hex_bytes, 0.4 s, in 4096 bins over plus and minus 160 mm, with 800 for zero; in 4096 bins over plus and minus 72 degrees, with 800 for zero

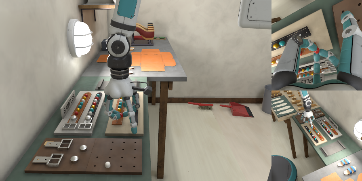R -54 398 687, -1 100 0, -98 -1 -20, 10, tips 0 -12 132, 89 -29 145, 8 11 132, -8 11 132, -90 -29 144. Base. Camera 437, 0 40 92, 100 1 0

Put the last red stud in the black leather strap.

3C95B780F829806901FFF800800800800800800800800800800800800800800800800800800
